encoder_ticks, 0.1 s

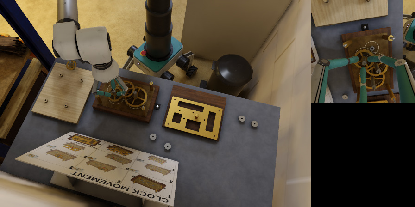R joints 65 -19 -67 35 -129 87 63, 543 254 72, 0 0 -100, -98 21 0, 24, tips 0 -18 199, 16 10 199, -15 9 199. Torso joints 527. Base. Camera 719 621 872, -28 -25 -93, -67 75 0
2788,1828,1287,2450,578,3041,2764,24,0,-18,199,16,10,199,-15,9,199,527,0,0,2048

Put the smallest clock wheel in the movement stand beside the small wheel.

2793,1894,1283,2594,588,3066,2818,36,0,-25,199,21,13,199,-21,12,199,527,0,0,2048
